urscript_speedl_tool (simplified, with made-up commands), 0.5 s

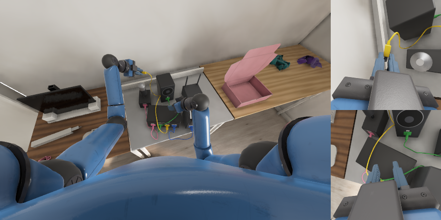R 45 569 346, -46 80 39, 79 16 59, 34. L -170 526 592, 47 73 50, -5 59 -81, 13. Base. Camera 780, 0 87 49, 100 0 0

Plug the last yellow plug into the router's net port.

right: speedl(in_tool([0.020, 0.044, -0.023, 0.23, 0.03, 1.24]), a=5)
right: rq_move(163)
left: speedl(in_tool([0.127, 0.006, -0.010, 0.16, 0.01, 0.34]), a=5)
left: rq_move(255)
set_base([0.000, 0.000, 0.000])
